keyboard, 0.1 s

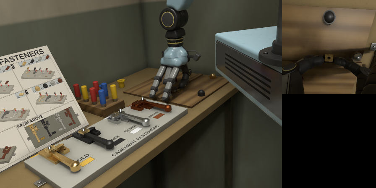R 107 383 1023, -1 100 -1, -67 -1 -74, 26, tips 0 -26 158, 30 124 157, 0 23 160, -30 124 157. Base. Camera 401, -4 35 93, 99 11 0

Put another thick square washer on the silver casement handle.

> f1
